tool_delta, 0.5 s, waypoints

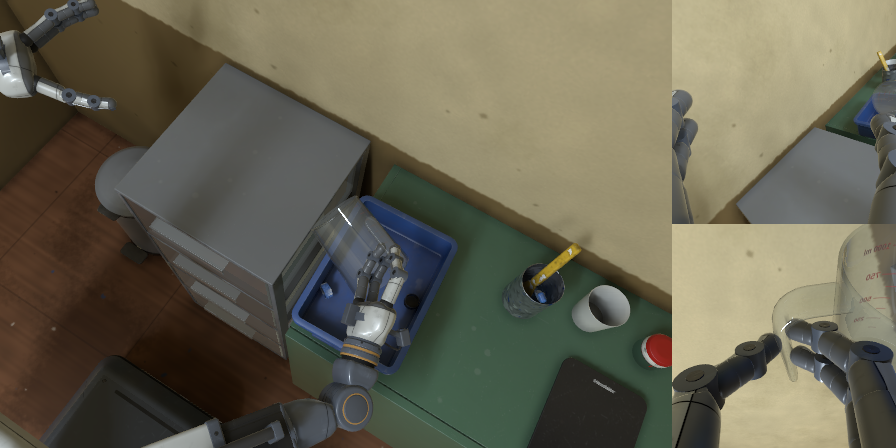R 131 814 301, 30 -8 95, -45 87 21, 4, tips 0 -10 145, 12 9 146, -12 12 146. L -321 650 545, 96 7 27, 23 33 -91, 126, tips 0 75 145, 12 -74 147, -12 -74 147. Camera 1006, 5 92 40, 100 -5 0

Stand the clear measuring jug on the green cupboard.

R485483504488502477496t500520490i500483491m500485494 L484508527504492494475t500484500i500518500m500518500
